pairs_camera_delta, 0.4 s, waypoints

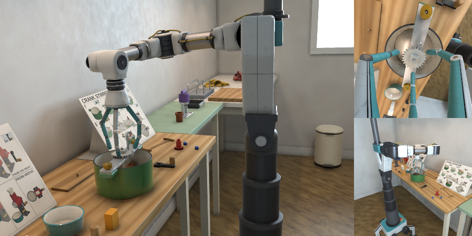R -189 103 1265, 5 97 24, 86 8 -51, 85, tips 0 -50 199, 42 24 199, -42 24 199. Base. Camera 542, -4 -97 -24

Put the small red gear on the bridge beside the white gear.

position x=+36 y=-40 z=+69 grip=-1 thumb thumb_x=+0 thumb_y=+1 thumb_z=+0 index index_x=+0 index_y=+0 index_z=+0 middle middle_x=+1 middle_y=+1 middle_z=+0 | base forward=+0 left=+0 turn_left=+0.0
